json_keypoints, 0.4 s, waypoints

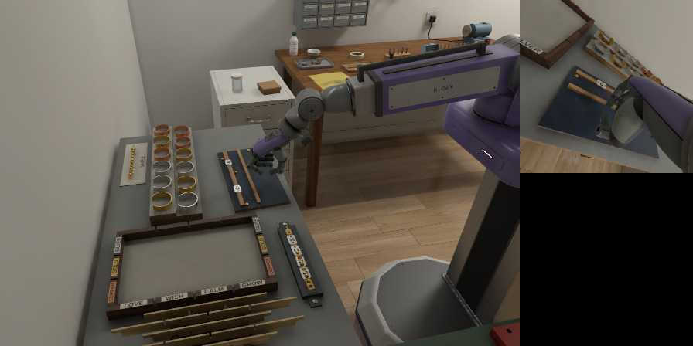R 664 -54 41, 0 1 -100, 99 -12 0, 2, tips 17 32 104, 18 64 105, 6 36 86, -8 31 79, -18 32 70. Base. Camera 808 822 652, -12 -82 -56, -99 15 -1
{"arm": {"points": [664.1, -55.7, 160.9, 652.8, -53.1, 41.0, 675.0, -55.7, 40.9], "thumb": [17.4, 32.3, 104.0], "index": [18.1, 63.5, 104.5], "middle": [6.5, 35.8, 86.3], "ring": [-8.2, 31.0, 78.5], "little": [-17.9, 32.0, 70.3]}, "base": [0.0, 0.0, 0.000]}

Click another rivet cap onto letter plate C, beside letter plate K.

{"arm": {"points": [679.0, -218.7, 155.3, 667.9, -216.2, 35.3, 689.8, -221.0, 35.3], "thumb": [17.5, 31.6, 104.2], "index": [17.9, 63.3, 104.4], "middle": [6.5, 35.9, 86.5], "ring": [-8.2, 30.9, 77.3], "little": [-17.7, 32.1, 70.5]}, "base": [0.1, 0.1, 0.000]}
